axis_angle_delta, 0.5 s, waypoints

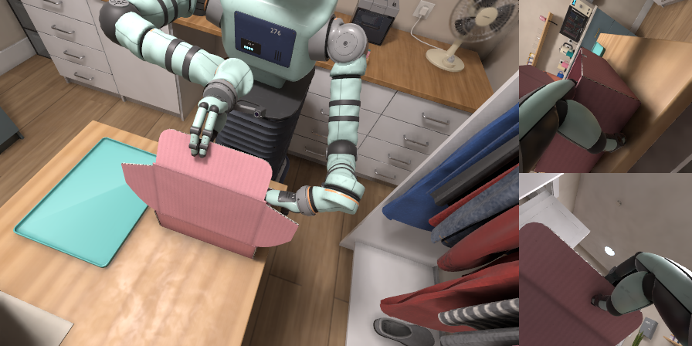R 632 76 1100, 87 13 -48, 48 2 88, 0, tips 13 32 104, 18 44 105, 4 44 105. L 566 203 858, 24 -20 -95, -4 98 -21, 34, tips 13 -16 104, 18 -62 106, 3 -62 105. Base. Camera 876 224 1439, -59 -11 -80, -36 92 14

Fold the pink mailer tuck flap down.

right position: -2.3 0.0 -3.6; rotation: 0.03 -1.00 0.01 13.1; thumb: 0.1 1.3 -0.5; index: -0.1 -0.9 -0.4; middle: 0.0 -0.6 -0.3
left position: 0.2 0.1 -1.1; rotation: 0.61 -0.78 0.12 0.6; thumb: 0.0 0.0 0.0; middle: 0.0 0.1 0.0
base: 0.0 0.0 0.0
